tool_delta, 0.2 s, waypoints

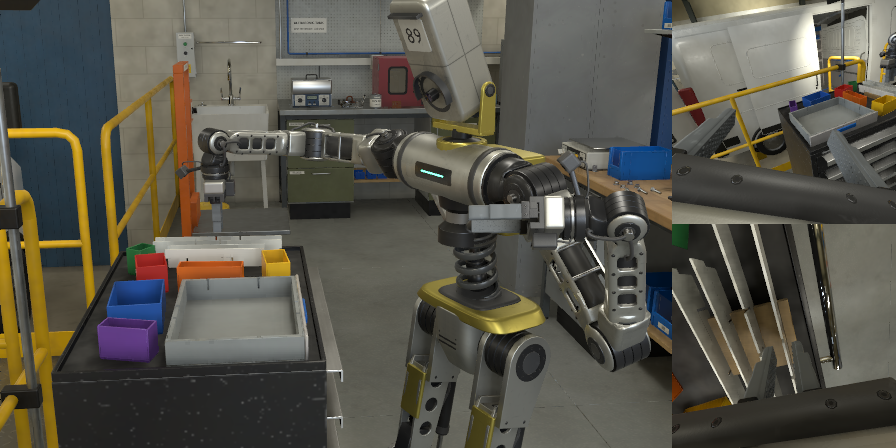R -290 504 1809, 0 100 0, -5 0 100, 20. L 213 300 1108, -98 7 20, 21 41 89, 110. Base. Camera 586, 0 27 96, 100 0 0

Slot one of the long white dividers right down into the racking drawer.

R500500501 L500500500 B500500500
